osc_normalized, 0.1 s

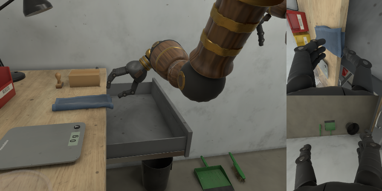R 699 -238 454, 0 0 -100, 0 100 0, 126, tips 0 -75 145, 23 74 147, 0 74 147, -23 74 147. L 588 405 294, 3 76 -64, -4 -64 -76, 48, tips 0 34 145, 23 -31 147, 0 -32 147, -23 -31 147. Camera -113 424 585, 89 -17 -42, -18 -98 2

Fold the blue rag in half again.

[0.000, 0.000, 0.000, 0.000, 0.000, 0.000, -1.00, 0.000, 0.000, 0.000, 0.000, 0.000, 0.000, 0.000, 0.000, 0.000, 0.000, 0.000, 0.000, 0.004, -0.011, -0.063, 0.089, -0.004, 0.025, 0.31, 0.000, -0.020, -0.003, 0.000, 0.011, 0.000, 0.000, 0.011, -0.003, 0.000, 0.012, -0.003]
